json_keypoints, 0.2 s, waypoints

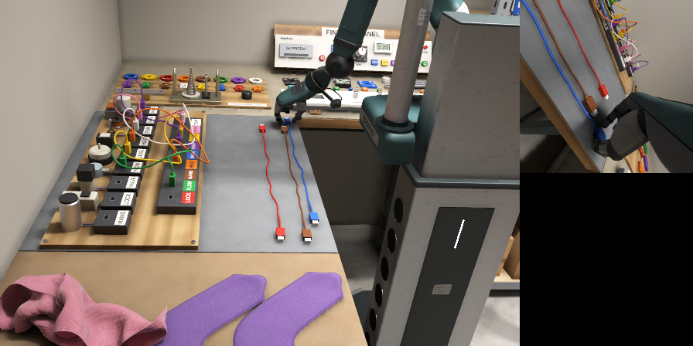R 269 369 17, 42 1 -91, -2 100 0, 14, tips 15 26 124, 16 67 125, 6 44 74. Base. Camera -1095 570 608, 87 -8 -49, -6 -100 6
{"arm": {"points": [217.9, 368.4, 125.7, 268.9, 352.2, 17.0, 268.3, 386.1, 17.0], "thumb": [15.2, 26.1, 124.1], "index": [15.6, 66.6, 125.3], "middle": [6.4, 43.5, 74.4]}, "base": [0.0, 0.0, 0.000]}

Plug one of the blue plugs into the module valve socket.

{"arm": {"points": [216.5, 367.4, 123.0, 268.3, 351.5, 14.6, 268.0, 385.5, 14.8], "thumb": [15.3, 25.9, 124.1], "index": [14.5, 67.7, 125.2]}}
